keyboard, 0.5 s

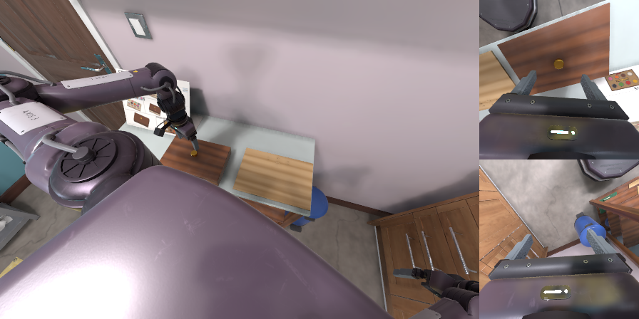R 549 622 -83, 0 100 0, -77 0 64, 110. L -224 553 429, -1 100 0, -78 -1 62, 90. Base. Head 40 58. Camera 726, 0 85 52, 100 0 0

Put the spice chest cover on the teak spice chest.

L> d1 w1
